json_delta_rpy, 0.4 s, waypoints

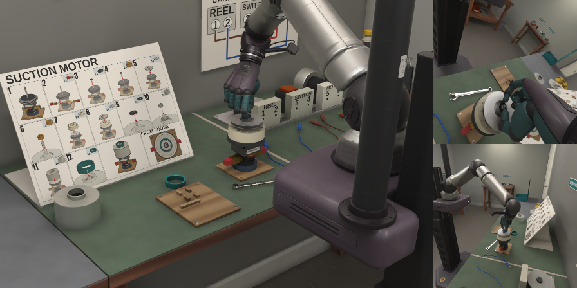R 570 -151 151, 0 0 -100, -46 89 0, 6, tips 14 33 106, 22 62 108, 6 44 72, -10 41 64, -22 40 58. Base. Camera -594 898 808, 70 -57 -43, -63 -78 2

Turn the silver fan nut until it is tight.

{"arm": {"position": {"x": 0.2, "y": 0.1, "z": 0.2}, "grip": 0.00, "thumb": {"thumb_x": -2.9, "thumb_y": 7.9, "thumb_z": -1.1}, "index": {"index_x": 2.9, "index_y": -9.4, "index_z": -2.1}, "middle": {"middle_x": 0.0, "middle_y": 0.0, "middle_z": -0.4}, "ring": {"ring_x": 0.0, "ring_y": 0.0, "ring_z": -0.8}, "little": {"little_x": 0.2, "little_y": 0.0, "little_z": -0.4}}, "base": {"forward": 0.0, "left": -0.1, "turn_left": 0.0}}
